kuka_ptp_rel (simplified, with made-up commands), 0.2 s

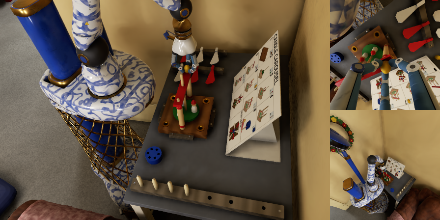R joints -3 12 37 131 -13 40 3, 317 193 984, 0 -2 -100, 69 73 -2, 18, tips 0 -14 146, 15 9 146, -16 9 146. Torso joints 580. Base. Camera 758 -490 1694, -43 49 -75, 84 52 -14

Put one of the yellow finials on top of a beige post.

GRIP(13.6)
SET_thumb({thumb_x 0.0, thumb_y -11.0, thumb_z 5.0})
SET_index({index_x 13.0, index_y 7.0, index_z 6.0})
SET_middle({middle_x -14.0, middle_y 7.0, middle_z 7.0})
